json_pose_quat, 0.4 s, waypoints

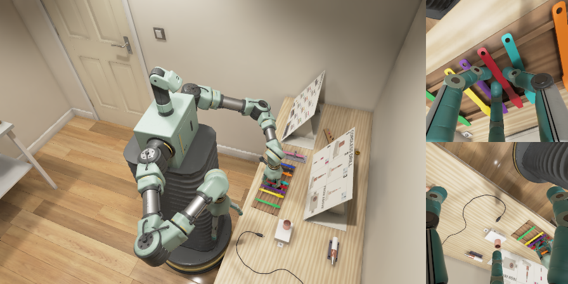R 343 -303 1066, 0 0 -100, 0 100 0, 142, tips 0 -82 147, 71 41 147, -71 41 147. L 496 79 821, 0 0 -100, 15 99 0, 16, tips 0 18 147, 14 -9 147, -12 -8 147. Base. Camera 560 -822 2101, -26 63 -73, 95 30 -8
{"right": {"position": [0.343, -0.303, 1.066], "rotation": [0.001, -0.001, -1.000, -0.001], "gripper": 0.142, "thumb": [0.000, -0.082, 0.147], "index": [0.071, 0.041, 0.147], "middle": [-0.071, 0.041, 0.147]}, "left": {"position": [0.496, 0.079, 0.821], "rotation": [0.001, -0.073, -0.997, -0.001], "gripper": 0.016, "thumb": [0.000, 0.018, 0.147], "index": [0.014, -0.009, 0.147], "middle": [-0.012, -0.008, 0.147]}, "base": [0.000, 0.000, 0.000]}

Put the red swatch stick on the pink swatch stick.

{"right": {"position": [0.343, -0.302, 1.067], "rotation": [0.001, -0.001, -1.000, 0.000]}, "left": {"position": [0.496, 0.080, 0.838], "rotation": [0.001, -0.069, -0.998, 0.000], "gripper": 0.000, "thumb": [0.000, 0.012, 0.146], "index": [0.010, -0.005, 0.145], "middle": [-0.008, -0.005, 0.145]}}
